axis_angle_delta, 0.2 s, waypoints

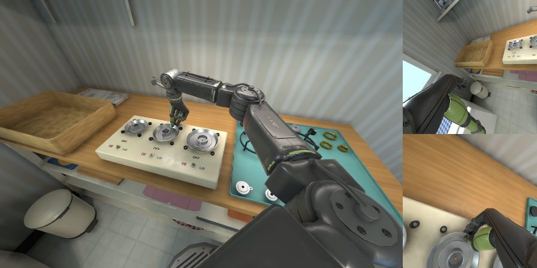R 603 -196 942, -23 47 -85, 40 -75 -52, 0, tips 14 41 124, 23 51 125, 6 52 124, -10 43 56, -22 42 51. L 304 389 1289, 0 0 -100, -100 0 0, 96, tips 15 12 123, 21 -106 124, 4 -106 125, -13 -107 122, -28 -104 102. Base. Head -32 43. Camera 92 -42 1358, 62 -38 -68, -52 -85 0

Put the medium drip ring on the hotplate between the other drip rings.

right position: -0.1 0.1 -0.1; thumb: 0.7 3.7 -2.3; index: -0.5 -2.2 -1.2; middle: -0.1 -1.6 -1.0; ring: 0.0 0.0 0.0; little: 0.1 0.0 0.0
left position: 0.0 0.0 0.0
base: 0.0 0.0 0.0
